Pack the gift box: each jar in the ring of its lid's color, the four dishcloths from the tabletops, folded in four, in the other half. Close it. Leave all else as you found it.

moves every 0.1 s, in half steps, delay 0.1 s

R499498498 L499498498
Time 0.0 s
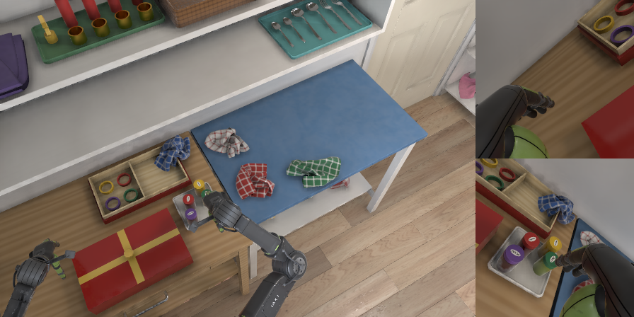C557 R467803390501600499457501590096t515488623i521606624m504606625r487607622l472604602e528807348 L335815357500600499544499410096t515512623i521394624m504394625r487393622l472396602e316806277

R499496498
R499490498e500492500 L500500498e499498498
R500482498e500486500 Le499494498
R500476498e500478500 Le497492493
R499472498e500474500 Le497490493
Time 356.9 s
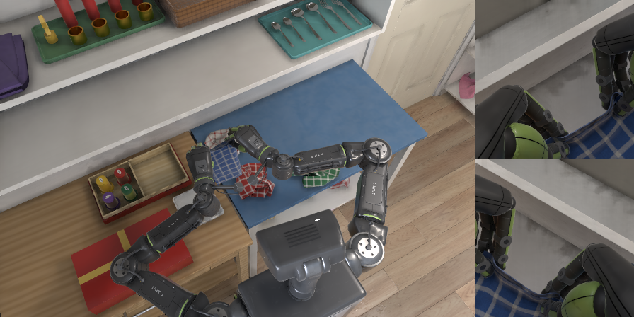C557 R482768444442564551459423550000t516537626i522551626m504549626r488547622l472549609e595759418 L460768432492564576517576437000t516463625i523450625m504451626r487453622l472451609e408778336

B514546501
B515553501
B517559500
B517558500
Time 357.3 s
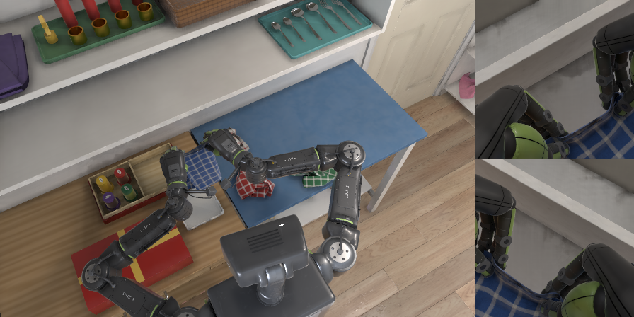C557 R458768440443564551458424550000t516537626i522551626m504549626r488547622l472549609e575759416 L436768429492564576518576438000t516463625i523450625m504451626r487453622l472451609e389778332

B517557500
B516551501
B513544501
B510533500
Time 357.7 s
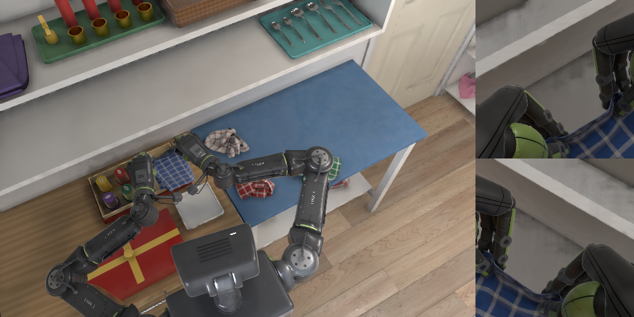C557 R437768437443564551458424549000t516537626i522551626m504549626r488547622l472549609e551759412 L415768425492564576518576438000t516463625i523450625m504451626r487453622l472451609e365778329

B506520500
B502508500
hold
hold
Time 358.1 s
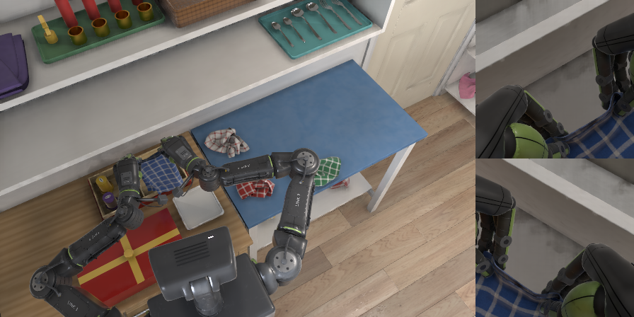C557 R427768435443564551458424549000t516537626i522551626m504549626r488547622l472549609e542759410 L405768424492564576518576438000t516463625i523450625m504451626r487453622l472451609e355778328

hold
hold
hold
hold
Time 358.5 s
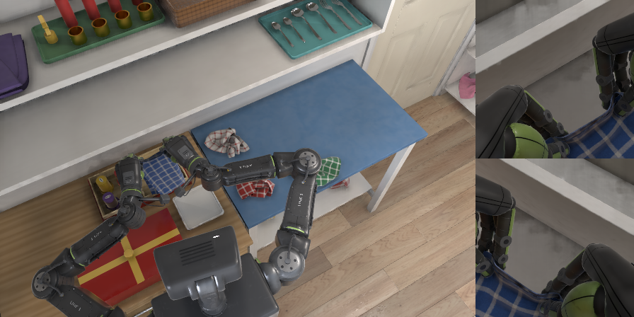C557 R427768435442564551458424549000t516537626i522551626m504549626r488547622l472549609e541759410 L405768424492564576518576438000t516463625i523450625m504451626r487453622l472451609e355778327

hold
hold
hold
hold
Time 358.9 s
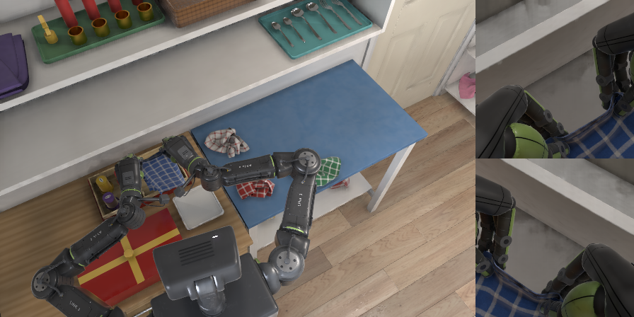C557 R427768435442564551458424549000t516537626i522551626m504549626r488547622l472549609e541759410 L405768424492564576518576438000t516463625i523450625m504451626r487453622l472451609e355778327

hold
hold
R500498498 L500498498
hold
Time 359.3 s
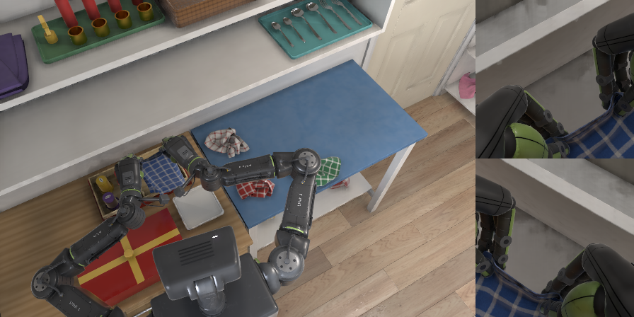C557 R427768435442564551458424549000t516537626i522551626m504549626r488547622l472549609e541759410 L405768424492564576518576438000t516463625i523450625m504451626r487453622l472451609e355778327

hold
hold
hold
hold
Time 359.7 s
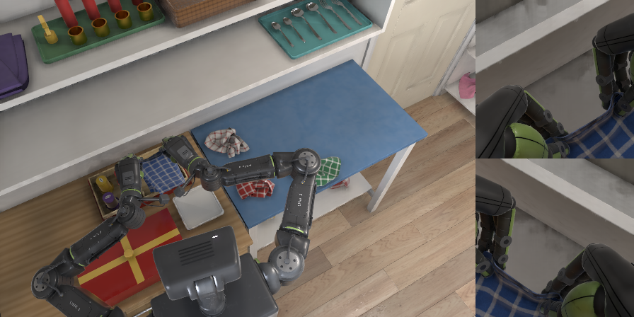C557 R427768435442564551458424549000t516537626i522551626m504549626r488547622l472549609e541759410 L405768424492564576518576438000t516463625i523450625m504451626r487453622l472451609e355778327

hold
hold
hold
hold
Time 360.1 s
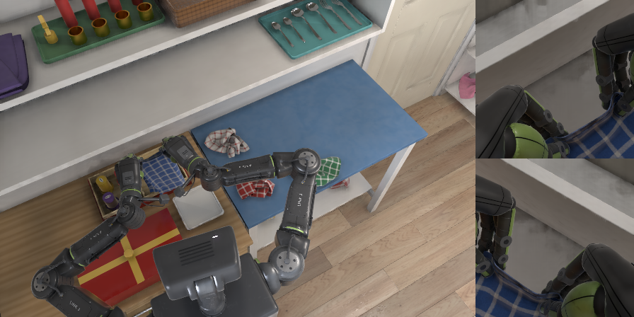C557 R427768435442564551458424549000t516537626i522551626m504549626r488547622l472549609e541759410 L405768424492564576518576438000t516463625i523450625m504451626r487453622l472451609e355778327

hold
hold
hold
hold
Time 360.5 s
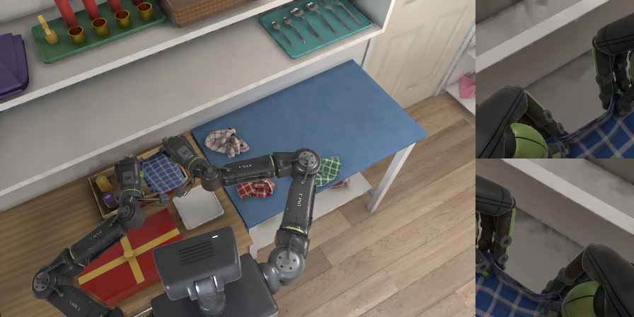C557 R427768435442564551458424549000t516537626i522551626m504549626r488547622l472549609e541759410 L405768424492564576518576438000t516463625i523450625m504451626r487453622l472451609e355778327

hold
hold
hold
R500500498 L500500498
R501508502498500500500 L500508500498500500500
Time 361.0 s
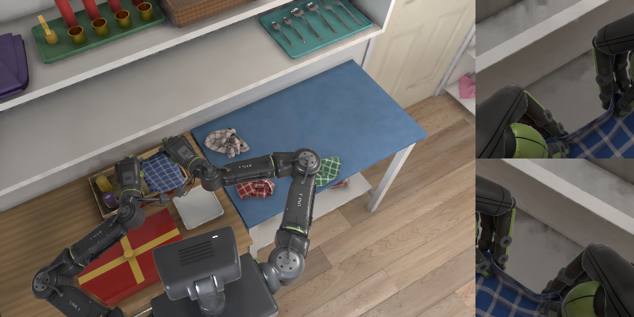C557 R427768435442564551458424549000t516537626i522551626m504549626r488547622l472549609e541759410 L405768424492564576518576438000t516463625i523450625m504451626r487453622l472451609e355778327

R501520506496500499500 L501518504496500499500
R500526510495500497500 L500526508497500497500
R499528512495502497500 L497528512495500497500
R497526514495502497500 L495524513494500499500
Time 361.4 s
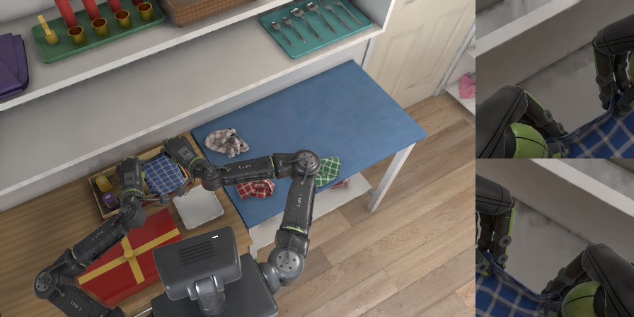C557 R427772437443566549458425551000t516537626i522551626m504549626r488547622l472549609e541761410 L405772425493566575518575436000t516463625i523450625m504451626r487453622l472451609e355780327

R496524516495500497500 L494522515494500499500
R494520519493500496500 L494520519495500497500
R491518521492500498500 L493518523493500496500
R490516524492500498500e491496502 L490516524493500496500
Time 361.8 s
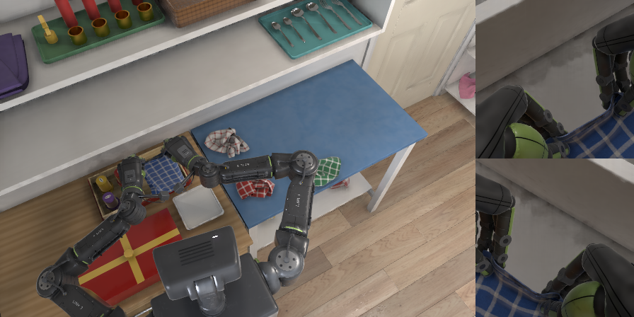C557 R426778441445570546456430556000t516537626i522551626m504549626r488547622l472549609e540763411 L404778430494570571520571432000t516463625i523450625m504451626r487453622l472451609e356782328

R490516524493500496500 L488516524495500497500e504496507
R490514524495500497500 L489516522495500497500
R489514522495500497500 L489514522495500497500
R489520520493500496500 L491520522493500496500
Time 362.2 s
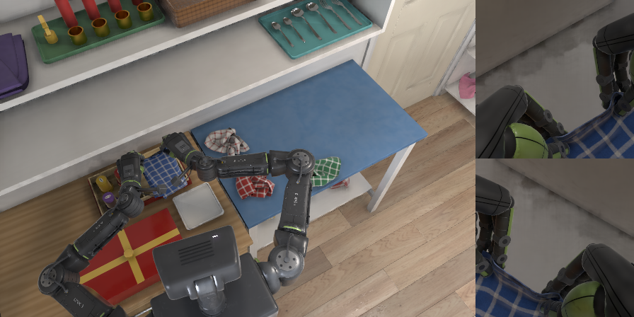C557 R424782447447574542454433559000t516537626i522551626m504549626r488547622l472549609e538762411 L402782435496574568522567429000t516463625i523450625m504451626r487453622l472451609e357781330

R489516522493500496500 L489518522493500496500
R491518522493500496500 L489516522493500496500
R489518522495500497500 L489518520493500496500
R489518522495500497500 L489518520495500497500
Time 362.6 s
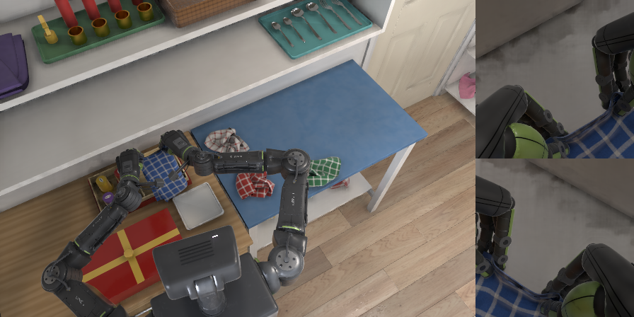C557 R421786451449577538453438562000t516537626i522551626m504549626r488547622l472549609e534762412 L399786440498577564524562425000t516463625i523450625m504451626r487453622l472451609e359782332

R489516520493500496500 L489518520495500497500
R492514517495500497500 L492514519494500499500
R493510513497500497500 L493510513496500499500
hold
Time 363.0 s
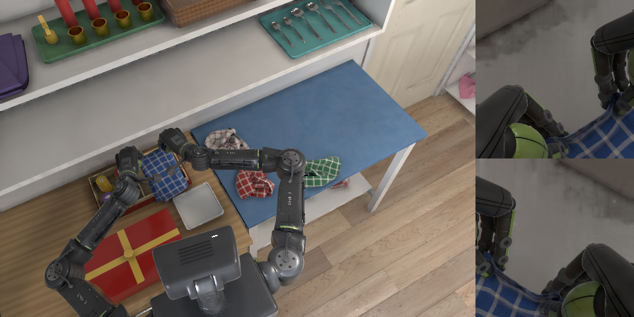C557 R419791456451580534451442565000t516537626i522551626m504549626r488547622l472549609e531763412 L397791445500580560525558422000t516463625i523450625m504451626r487453622l472451609e360782334

hold
hold
L500498498
hold
R500498500 L500498500498500500500
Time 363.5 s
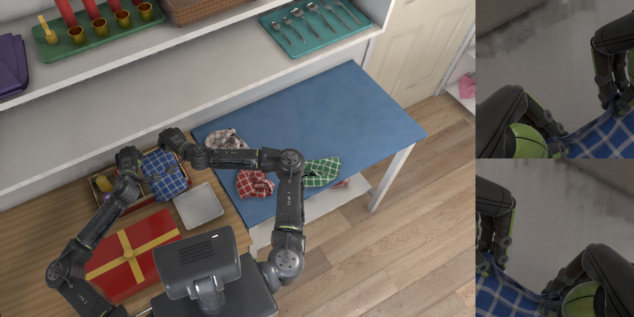C557 R419791457451581534451443566000t516537626i522551626m504549626r488547622l472549609e530763412 L397791445500580560525558422000t516463625i523450625m504451626r487453622l472451609e361782334

R496500507 L496498507
R492500517 L490498516
R489500522498500500500 L489500522
R489502522 L487500522e507492512
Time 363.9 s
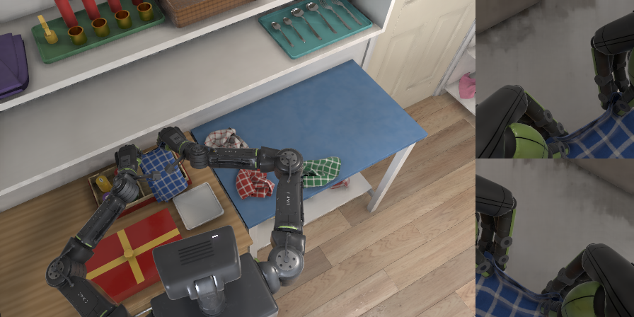C557 R418792459451581534451443566000t516537626i522551626m504549626r488547622l472549609e529763413 L396792447500581559525557422000t516463625i523450625m504451626r487453622l472451609e361781335

R487500520 L487502522e507490512
R489500520 L489502520499500498500
R489502522500500500500 L489502520
R489506522498500500500 L489504522
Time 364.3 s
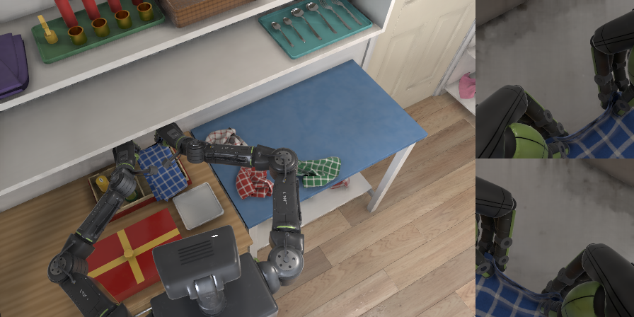C557 R415792464452581533451444566000t516537626i522551626m504549626r488547622l472549609e525762413 L393792452501581558525556421000t516463625i523450625m504451626r487453622l472451609e363780338

R489508520e475494500 L489506520
R487506520499500498500e476492498 L489508520498500500500
R489508520e473500500 L490508518
R490510518e473502500 L490510518
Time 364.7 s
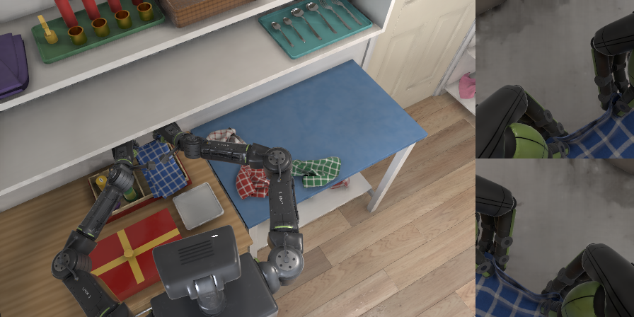C557 R412794469452582532450445567000t516537626i522551626m504549626r488547622l472549609e520762413 L390794457501582557526555421000t516463625i523450625m504451626r487453622l472451609e365780340

R492512519498500500500e478506499 L492512519498500500500
R490512518e474502498 L490512518
R490512518498500500500e469502499 L490508518
R490512518e472506498 L490512518
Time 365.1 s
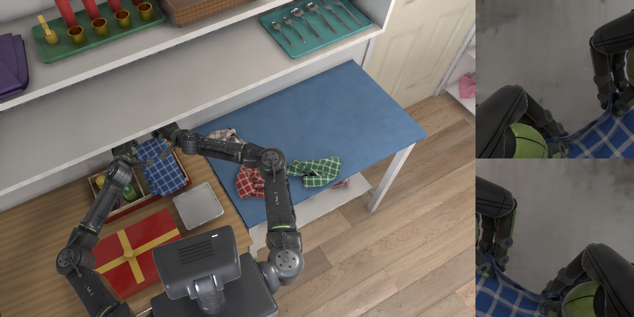C557 R410797473453583531449446567000t516537626i522551626m504549626r488547622l472549609e515762413 L388797462502583556526554420000t516463625i523450625m504451626r487453622l472451609e368779343

R492508517e474504498 L492508517498498500500
R493508513 L495508513
R496504507500502500500 L496502507500500500500
hold
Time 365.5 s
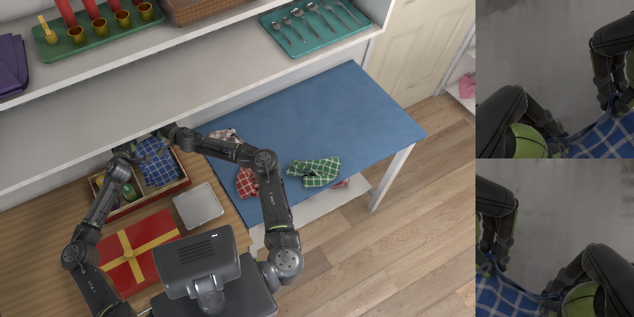C557 R408800478453583530449447568000t516537626i522551626m504549626r488547622l472549609e510763412 L386800466502583555527553419000t516463625i523450625m504451626r487453622l472451609e371779346

hold
hold
hold
hold
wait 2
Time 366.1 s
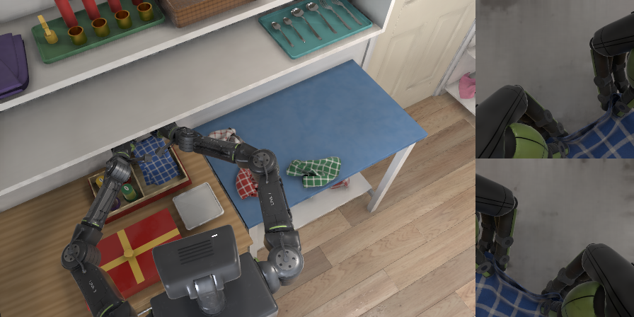C557 R407800478453583530450447568000t516537626i522551626m504549626r488547622l472549609e510763412 L385800466502583555527553419000t515463625i523450625m504451626r487453622l472451609e371779346

hold
R503508495498498500500 L503510497
R503522495 L503522495
R505530495 L505530495499498498500
R503532495 L506530493
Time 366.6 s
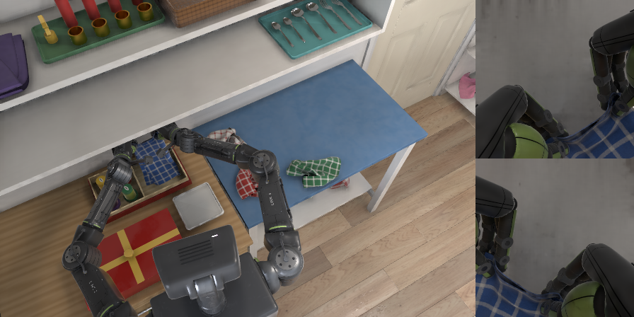C557 R408804478453583529449448568000t516537626i522551626m504549626r488547622l472549609e510764412 L386803466502583555527553419000t515463625i523450625m504451626r487453622l472451609e371781346

R503530495498498500500 L506530493
R504530493 L504530491498498500500
R505528489 L507530489
R508528485499500498500 L507528487498500500500
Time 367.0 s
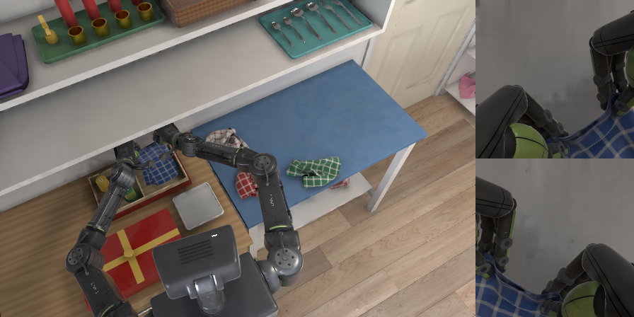C557 R408810477453584528448448568000t516537626i522551626m504549626r488547622l472549609e510769412 L387810465502584554528552419000t515463625i523450625m504451626r487453622l472451609e372785345

R510526484497500497500 L508526483496500499500
R510526482497500497500 L511524480497500497500
R511524480496500499500 L511524480497500497500
R511522478496500499500 L509522479497500497500
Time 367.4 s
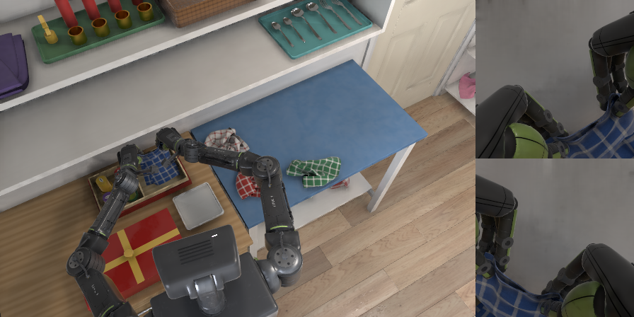C557 R410817474455585526447451569000t516537626i522551626m504549626r488547622l472549609e513773412 L389817462503585552529549418000t515463625i523450625m504451626r487453622l472451609e372789343

R512522476495500497500e508504500 L509522478496500499500e492506492
R511520478495500497500e506500501 L512520476494500499500
R512520476495500497500e506504501 L512518476495500497500
R512518476495500497500e508508500 L512520476495500497500
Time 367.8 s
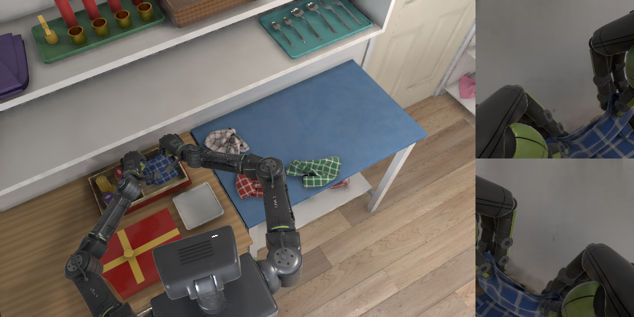C557 R413822469456587523447454571000t516537626i522551626m504549626r488547622l472549609e516775412 L391822457504587549530546416000t515463625i523450625m504451626r487453622l472451609e370791341

R512520476495500497500e508506500 L512520476495500497500
R514518476495498497500 L512518476495500497500
R511514478 L511516480
R508510481496500499500 L508510483496500499500
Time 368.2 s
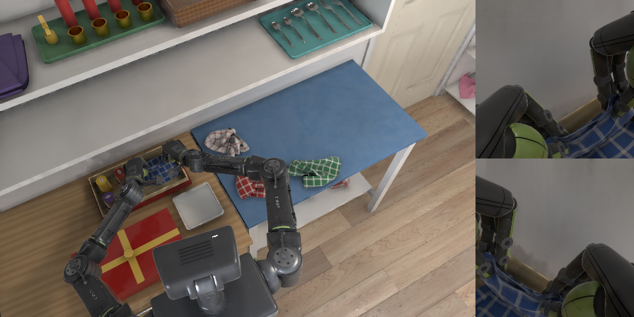C557 R415826464458589519445458572000t516537626i522551626m504549626r488547622l472549609e519776412 L394827452507589546531542415000t515463625i523450625m504451626r487453622l472451609e368793339

R505506489 L505504489
hold
R500498498
hold
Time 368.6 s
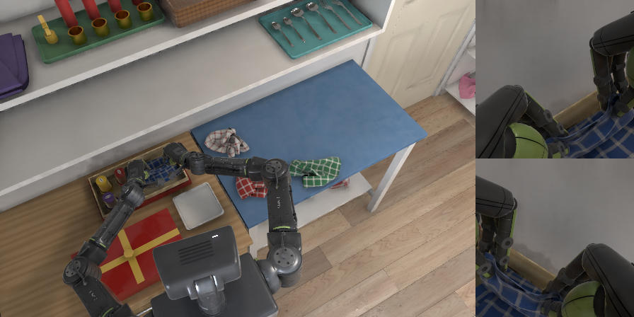C557 R416828463458589518445460573000t515537626i522551626m504549626r488547622l472549609e520777412 L394828451507589545531541414000t515463625i523450625m504451626r487453622l472451609e368794338

L500498498
R501498496 L501500496
R503502495 L503504495
R504506493 L504506493498500500500
R504508491499500498500 L504506493
R504508491 L502506490
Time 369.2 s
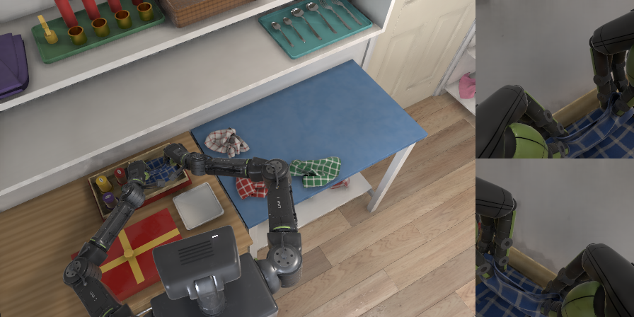C557 R416829462458589518445460573000t515537626i522551626m504549626r488547622l472549609e521778412 L395829450507589544531540414000t515463625i523450625m504451626r487453622l472451609e368795337

R504506493 L502506490499500498500
R504506491 L504506493
R504506491498500500500 L504506493
R504506493 L504506491
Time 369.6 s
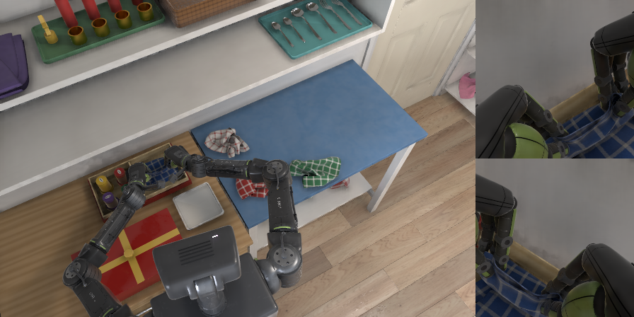C557 R417831461459590517445461574000t515537626i522551626m504549626r488547622l472549609e521779412 L395831449508590543532539414000t515463625i523450625m504451626r487453622l472451609e368795337

R504506493498500500500 L504508491498500500500
R504506491 L504508493
R504508491 L504506493
R504506493 L504504493
